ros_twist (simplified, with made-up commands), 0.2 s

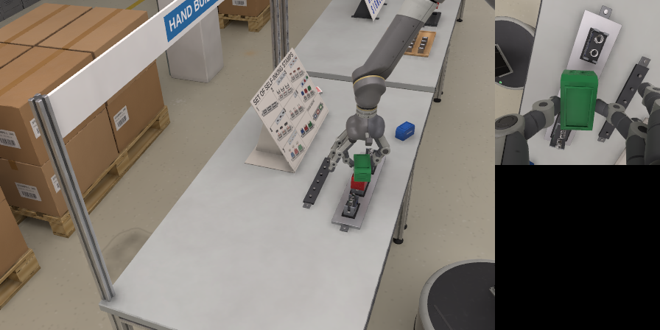R 526 -199 1000, 1 0 -100, 93 -38 1, 43, tips 0 -34 175, 30 96 176, 0 32 177, -30 95 176. Base. Camera 1157 1015 2028, -17 -78 -60, -96 27 -7

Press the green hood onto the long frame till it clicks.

twist: {linear: {x: -0.154, y: -0.219, z: 0.003}, angular: {x: -0.02, y: 0.02, z: -0.47}}
gripper: {position: 0.028}
thumb: {thumb_x: 0.000, thumb_y: 0.000, thumb_z: 0.000}
index: {index_x: 0.000, index_y: 0.000, index_z: 0.000}
middle: {middle_x: 0.000, middle_y: 0.000, middle_z: 0.000}
ring: {ring_x: 0.000, ring_y: 0.000, ring_z: 0.000}
cmd_vel: {linear: {x: 0.000, y: 0.000}, angular: {z: 0.00}}
